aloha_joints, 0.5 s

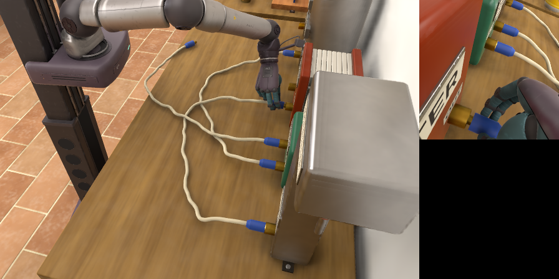R joints 15 77 54 67 -93 85 160, 681 5 64, 32 0 -95, -22 -97 -7, 19, tips 13 32 123, 23 65 125, 6 66 125, -10 42 56, -22 41 51. Torso joints 865. Base. Camera 544 -916 803, -7 70 -71, 99 10 0
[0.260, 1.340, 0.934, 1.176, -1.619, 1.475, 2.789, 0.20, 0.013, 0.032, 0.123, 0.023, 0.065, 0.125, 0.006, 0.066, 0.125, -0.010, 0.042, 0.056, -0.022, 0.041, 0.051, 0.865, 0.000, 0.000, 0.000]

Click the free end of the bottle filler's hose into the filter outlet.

[0.217, 1.385, 0.949, 1.046, -1.625, 1.506, 2.763, 0.04, 0.018, 0.054, 0.115, 0.021, 0.054, 0.121, 0.006, 0.055, 0.121, -0.010, 0.043, 0.056, -0.021, 0.041, 0.051, 0.865, 0.000, 0.000, 0.000]
